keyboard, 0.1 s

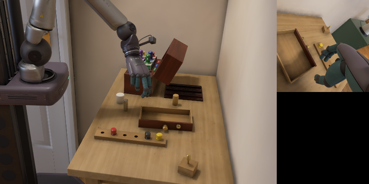R 27 531 1056, -1 100 -1, 44 0 -90, 46, tips 15 16 124, 24 77 125, 6 77 125, -10 40 66, -21 39 59. Base. Camera 667, 1 45 89, 100 -3 0

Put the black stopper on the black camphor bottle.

> d5 f8 s22 e1
